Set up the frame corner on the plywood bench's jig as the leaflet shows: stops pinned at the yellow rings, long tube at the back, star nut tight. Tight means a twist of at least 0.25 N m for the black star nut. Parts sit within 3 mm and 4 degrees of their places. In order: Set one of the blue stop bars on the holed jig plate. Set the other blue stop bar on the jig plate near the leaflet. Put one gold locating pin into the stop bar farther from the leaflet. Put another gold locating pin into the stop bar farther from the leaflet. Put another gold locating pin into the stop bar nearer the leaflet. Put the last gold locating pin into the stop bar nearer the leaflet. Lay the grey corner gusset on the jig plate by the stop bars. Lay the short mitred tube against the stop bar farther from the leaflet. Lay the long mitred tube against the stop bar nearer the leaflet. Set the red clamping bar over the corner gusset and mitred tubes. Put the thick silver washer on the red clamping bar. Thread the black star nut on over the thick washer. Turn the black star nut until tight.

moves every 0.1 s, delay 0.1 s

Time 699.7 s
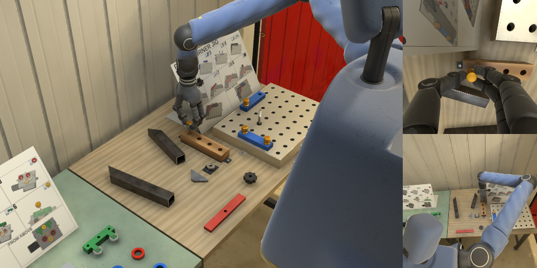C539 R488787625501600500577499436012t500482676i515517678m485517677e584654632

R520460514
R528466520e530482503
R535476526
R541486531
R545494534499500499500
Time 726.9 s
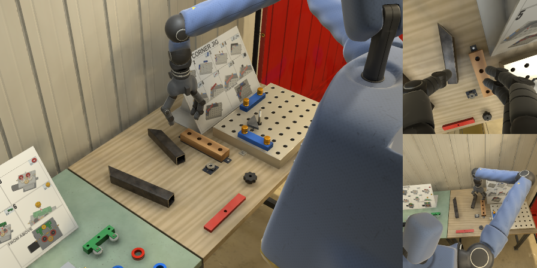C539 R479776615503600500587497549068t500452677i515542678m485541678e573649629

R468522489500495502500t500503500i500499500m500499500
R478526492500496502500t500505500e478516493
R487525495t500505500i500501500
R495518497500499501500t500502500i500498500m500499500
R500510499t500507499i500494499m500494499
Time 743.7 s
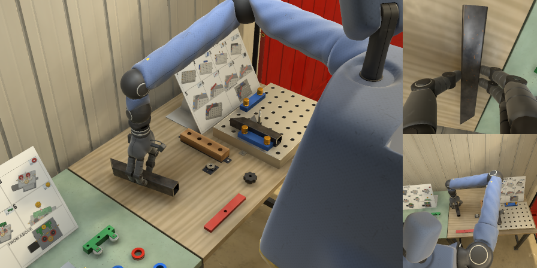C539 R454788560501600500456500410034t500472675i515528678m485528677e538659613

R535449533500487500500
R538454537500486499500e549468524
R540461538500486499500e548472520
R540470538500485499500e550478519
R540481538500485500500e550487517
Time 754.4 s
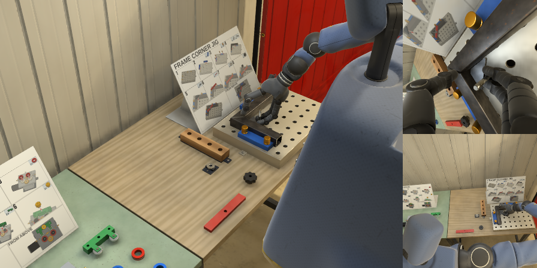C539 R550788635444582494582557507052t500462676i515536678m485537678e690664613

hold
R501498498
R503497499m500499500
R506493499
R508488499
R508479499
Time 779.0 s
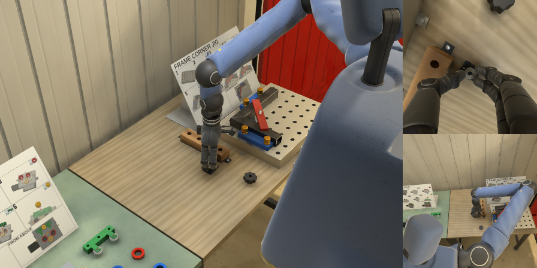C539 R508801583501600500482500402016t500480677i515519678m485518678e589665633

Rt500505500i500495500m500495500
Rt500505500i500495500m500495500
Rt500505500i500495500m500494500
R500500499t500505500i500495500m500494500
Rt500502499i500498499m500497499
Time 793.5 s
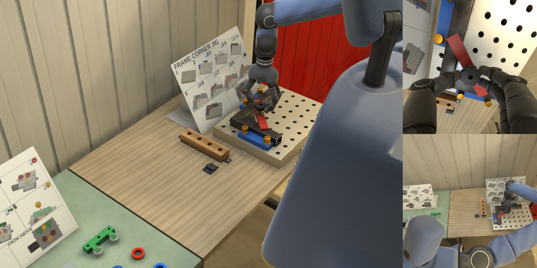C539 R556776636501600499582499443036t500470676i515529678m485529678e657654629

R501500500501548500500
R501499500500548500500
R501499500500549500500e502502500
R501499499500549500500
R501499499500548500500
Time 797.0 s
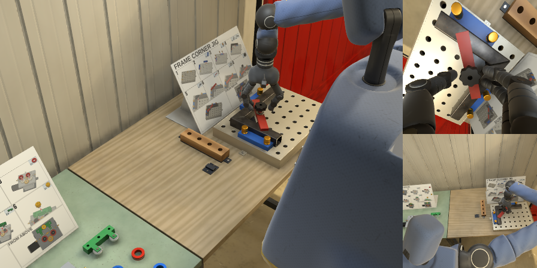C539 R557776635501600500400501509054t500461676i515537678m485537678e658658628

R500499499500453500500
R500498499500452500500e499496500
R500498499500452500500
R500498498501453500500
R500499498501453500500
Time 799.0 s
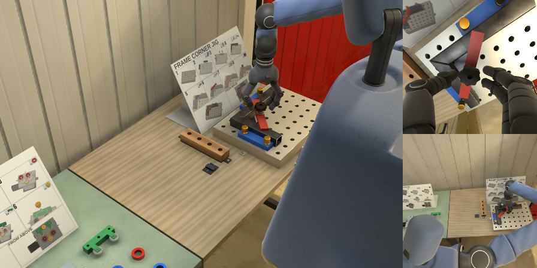C539 R557776636501600499592499540054t500461676i515537678m485538678e656653629

R500498498500453501500e502497499
R501498498500455500500
R500498499501458500500
R499498499501469500500
R500499498500485500500
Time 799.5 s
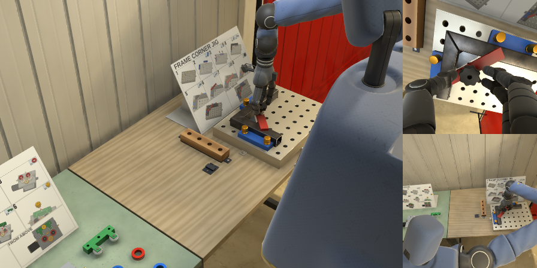C539 R556776636501600500538500593054t500461676i515537678m485538678e656652629

hold
hold
R500498499
Rt500508500i500492500m500492500
R500498499500501500500t500512500i500489500m500488500
R500498498500502500500t500512500i500489500m500488500
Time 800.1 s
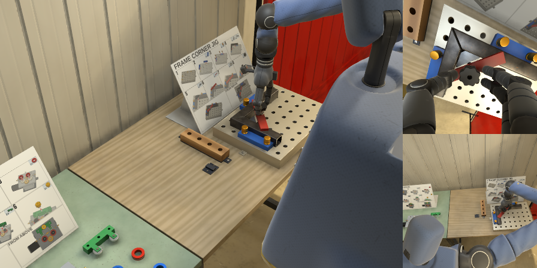C539 R556776636501600499535500594042t500467677i515532678m485532678e656652629

Rt500500499i500501500m500501500
R500499499500510500500t500504498i500500499m500499499e500500500
R500499499500525500500t500510496i500495497m500494497
R500498499501537500500t500513496i500491497m500491497
R500498499501544500500i500492498m500493498e501502500
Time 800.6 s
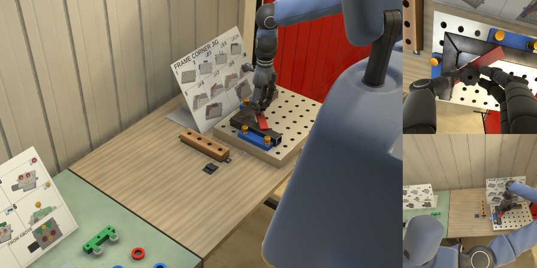C539 R556776636501600499557500582038t500469676i515530677m485529677e656652629

R500498499500547500500t500514496i500490498m500492498
R500498499500548500500
R501498499500548500500e503504499
R501498499500548500500
R501497499500548500500t500514496
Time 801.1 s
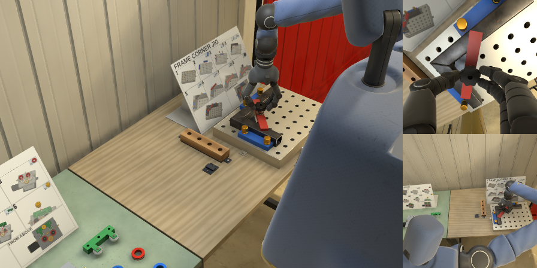C539 R556776636501600500600499500037t500469676i515529677m485528677e657654628

R500498499500548500500e500502501
R500498499500548500500
R500498498500548500500
R501498498500548500500e503505499
R501498498500547500500
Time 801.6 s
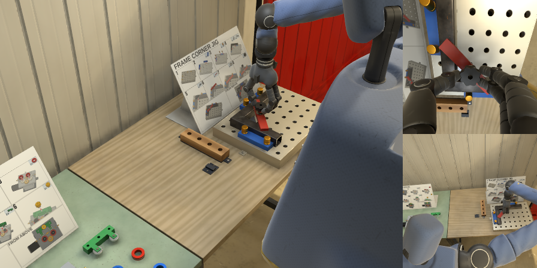C539 R556776636501600499562499422037t500470676i515529677m485528677e657655629

R501498498500547500500
R500498498500548500500e500500500
R500498498500548500500
R500498498500548500500
R500498498500547500500
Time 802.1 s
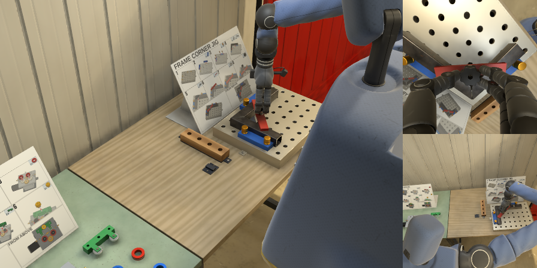C539 R557776636501600500487500401037t500470676i515529677m485528677e658656628

R500498498500547500500e500501500
R500498498500548500500
R500498498500548500500
R500498498500548500500
R499498498500547500500e500502500
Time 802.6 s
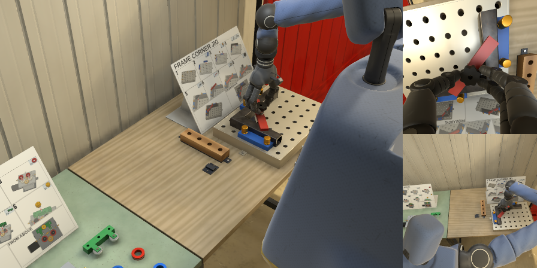C539 R557776636501600500411501455037t500470676i515529677m485528677e658658628

R499498499500547500500
R499498499500548500500
R499498499500548500500
R499498499500548500500e501501500
R499498499500548500500
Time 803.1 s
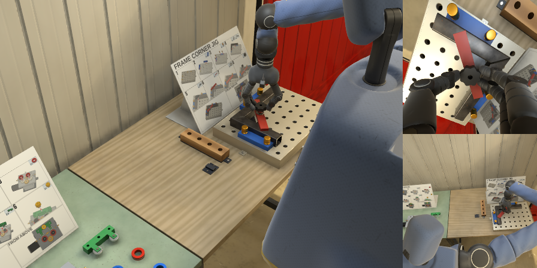C539 R557776636501600499406501533037t500469676i515529677m485528677e658659628

R499498499500547500500
R499498499500544500500
R500498499500538500500e501500499
R500498500501523500500
hold
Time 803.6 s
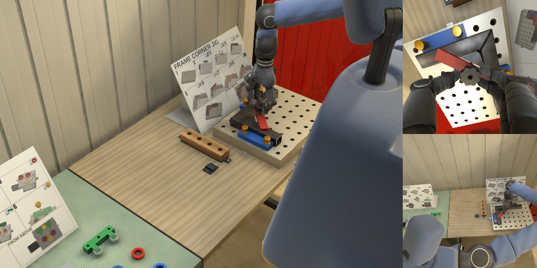C539 R557777635501600499456501590037t500469676i515529677m485528677e658659628

hold
hold
R500498499500500500500
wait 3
R500498498500500500500
hold
hold
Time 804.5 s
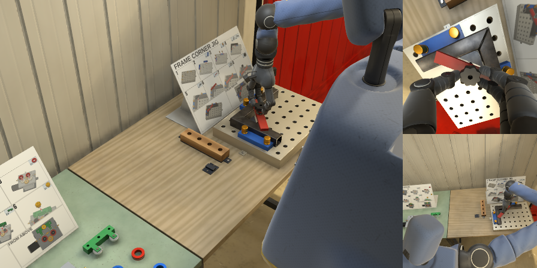C539 R557776635501600499459501591036t500469676i515529677m485528677e658659628

hold
R500498499500498500500t500510497i500493498m500495499
R500498500500497500500t500503500i500498500m500498500
R500498500500497500500t500499500i500501500m500501500
R500498499500495500500t500498500i500502500m500502500
R500498499501482500500t500497500i500504500m500504500
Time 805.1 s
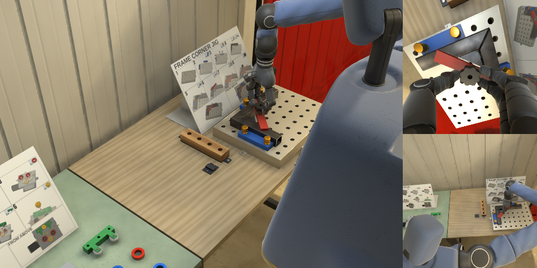C539 R557776636501600499456501590039t500467677i515530678m485529677e658659628

R500498499501468500500t500496500i500505500m500505500
R500498498500459500500t500495500i500506500m500507500e500497500
R500499498500455500500t500495500
R500498499500453500500t500498500m500504501
R500498499500452500500
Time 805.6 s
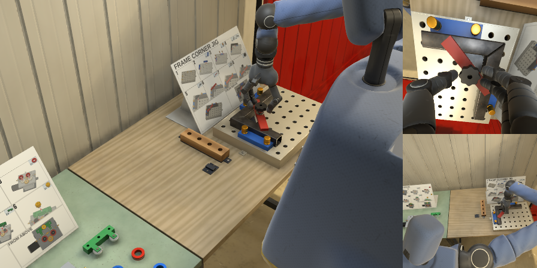C539 R556776636501600500410501543053t500461677i515537678m485536677e658658628

R500498499500452500500e499498500
R500499498500453500500
R500498498501453500500
R500498498501453500500e500497500
R500498499500453500500
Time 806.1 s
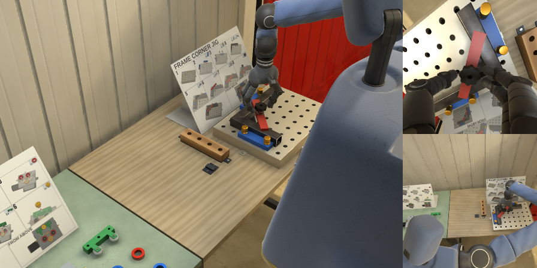C539 R557776636501600500410501457054t500461677i515537678m485538678e658657629

R500498499500453500500
R501499498500452500500
R500499498500452500500e501498500
R500498499501453500500
R500498499501453500500
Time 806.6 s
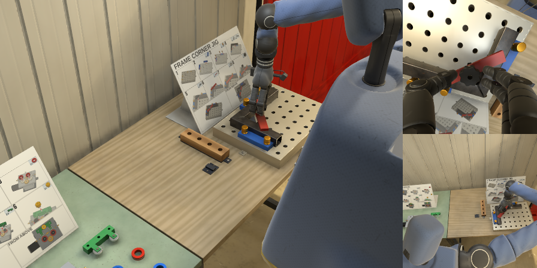C539 R556777636501600499477500403054t500461677i515537678m485538678e657656629

R500498498500453500500e500498500
R500498498500453500500
R500498499500453500500e499496500
R501499498500452500500
R500498498500452500500
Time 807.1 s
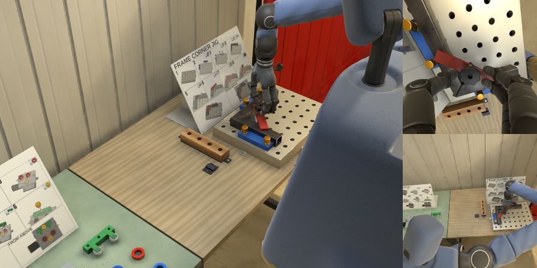C539 R557776636501600499560499420054t500461677i515537678m485538678e657654629

R500498498500453500500e501498500
R500499499501453500500
R500498499501453500500
R500498498500453500500e501498500
R500498498500453500500
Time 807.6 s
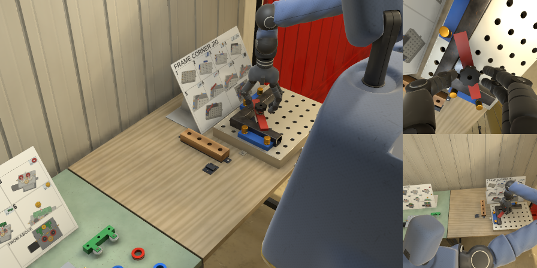C539 R557776636501600500599499488054t500461677i515537678m485538678e657654629

R500498498500452500500
R500499498500452500500e500499500
R500499499500453500500
R500498499500455500500e499496500
R500498498500458500500
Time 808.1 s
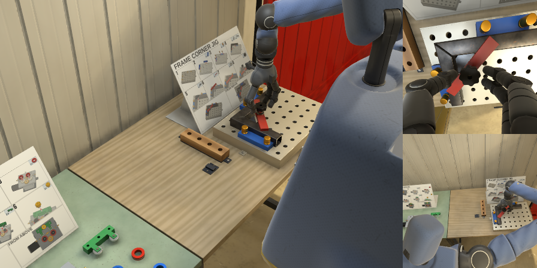C539 R557776636501600500566500575054t500461677i515537678m485538678e656652629

R500498498500469500500
R500498499500486500500
R500498499
hold
hold
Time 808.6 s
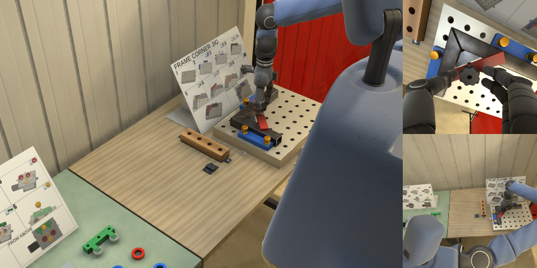C539 R557776636501600499535500594054t500461677i515537678m485538678e656651629

Rt500508500i500492500m500491500
R500499498500501500500t500512500i500489500m500488500
Rt500512500i500489500m500488500
R500498499500504500500t500500499i500501500m500500499
R500498499500517500500t500505498i500499499m500499499
R500499499501532500500t500511496i500494498m500495498e501502500
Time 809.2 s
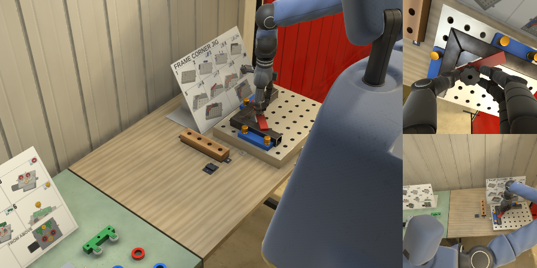C539 R557776636501600499538500593039t500468677i515530678m485529679e656651629

R500499499501541500500t500514495i500491497m500492497
R500498499500546500500t500513496
R501498499500548500500t500515496i500490498m500490498e501502500
R501498499500548500500
R501498499500548500500
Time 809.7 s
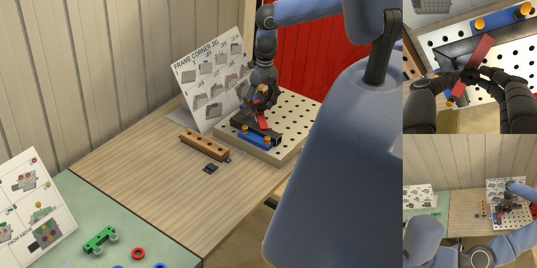C539 R556776635501600499594499535037t500469676i515529677m485527677e656652629

R501498499500548500500
R501499499500548500500e502503499
R501498499500548500500
R501498499500548500500
R500499499500548500500e501504500
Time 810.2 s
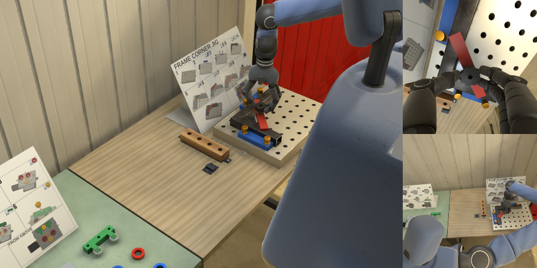C539 R556776636501600499586499449037t500469676i515529678m485527678e657655628

R501499498500548500500
R501498498500548500500e500501500
R501498498500547500500
R500499498501547500500
R500498498501548500500
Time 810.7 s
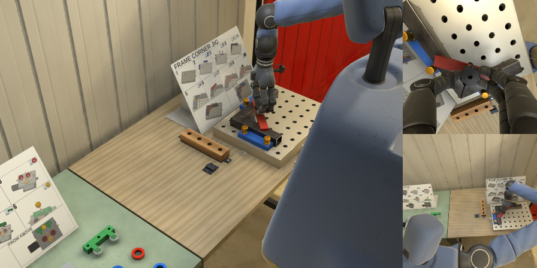C539 R556776636501600499523499403036t500469676i515529678m485527678e657655629

R500498498500548500500e501502500
R500499498500548500500
R500498498500547500500
R500498498500547500500
R500499498500548500500e502501500
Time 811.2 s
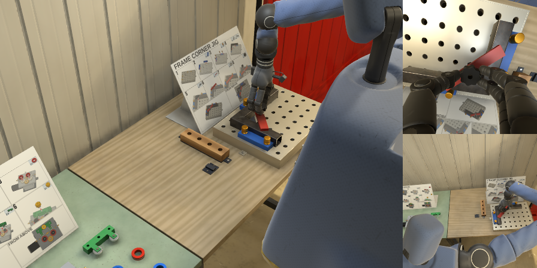C539 R557777636501600500432501427036t500469676i515529678m485527678e658658629

R500498498500548500500
R499498498500548500500
R499499499500548500500
R499498499500547500500e501501500
R499498499500547500500
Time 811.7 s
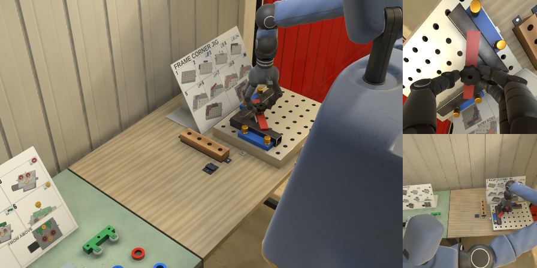C539 R557777636501600500400501507036t500469676i515529678m485527678e658658629

R499499499500548500500
R499498499500548500500e502502500
R499498499500546500500
R499499499500542500500
R500498499500531500500
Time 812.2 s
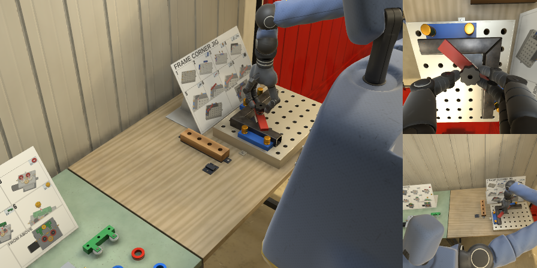C539 R557777635501600499441501581036t500469676i515529678m485527678e658660628

R500498499501515500500
hold
hold
R499498500500498500500t500511497i500493498m500493498
R499498500500497500500t500504499i500498499m500498499
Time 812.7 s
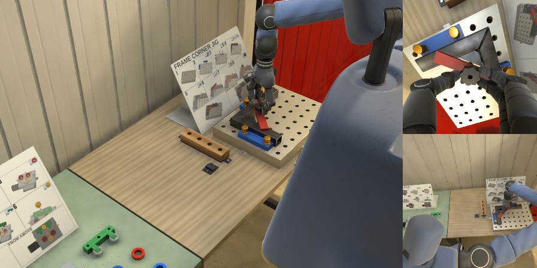C539 R557777635501600500459501591036t500469676i515529678m485527678e658660628

R499498499500497500500t500499500i500501500m500501500
R500499499500494500500t500498500i500502500m500503500
R500499499500482500500t500497500i500503500m500504500e501497500
R500498499500468500500t500497500i500504500m500505500
R500497498500458500500t500494500i500506500m500508500
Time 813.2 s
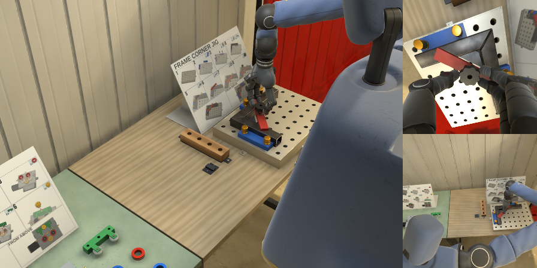C539 R557777636501600499442501581043t500465677i515531678m485530678e658659629

R500498498500454500500i500505500
R500499498501453500500t500498500e501497500
R501499499501453500500i500502500
R500498499500453500500
R500498499500453500500e501498500
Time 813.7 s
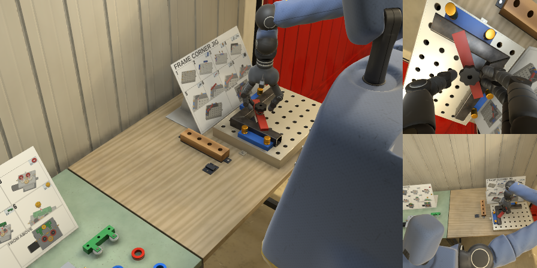C539 R557777636501600500402501517053t500461677i515537678m485537678e658658629

R500498498500452500500
R500499498500452500500
R500500498500453500500
R500498499501453500500e500497499
R500498499501453500500
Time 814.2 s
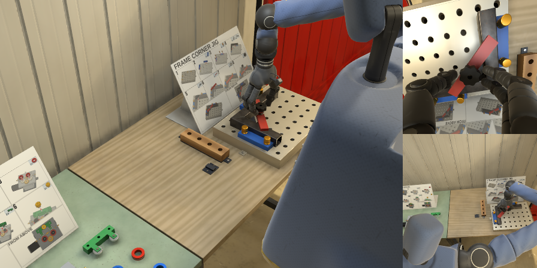C539 R556777636501600499430500428054t500461677i515537678m485537678e658657629

R500497498500452500500
R500497498500452500500e501498500
R501499499501453500500
R500498499501453500500e500498500
R500498498500453500500
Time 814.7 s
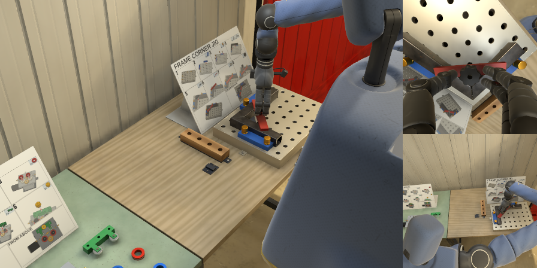C539 R557777636500600500512500401054t500461677i515537678m485537678e658656628

R500498499500452500500e499497500
R500499499500452500500
R500498498501453500500
R500498498501453500500e499498500
R500498498500453500500
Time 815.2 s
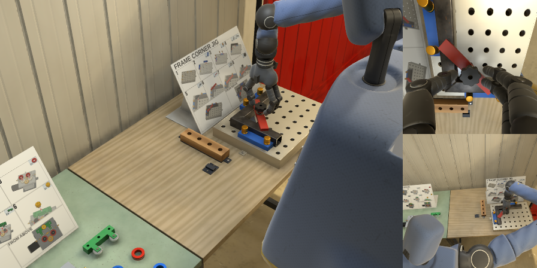C539 R557777636501600500584499447054t500461677i515537678m485537678e657654629

R500498499500453500500
R501499498500453500500e499497500
R500499498500452500500
R500498498501452500500
R500499498501453500500
